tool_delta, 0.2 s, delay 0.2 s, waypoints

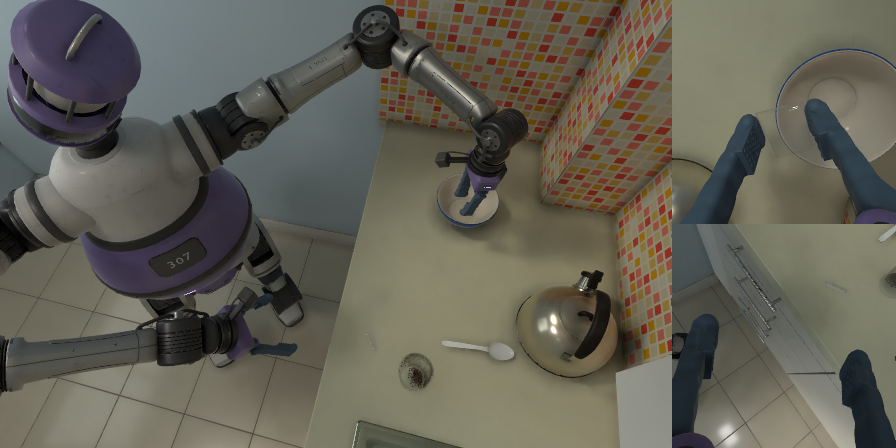R -162 809 227, 59 74 32, 48 0 -88, 100. L 244 809 500, -12 99 -8, -8 7 99, 36. Camera 952, -5 87 48, 100 6 0

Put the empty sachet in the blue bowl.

R500501500500500500501 L470551539492494500496
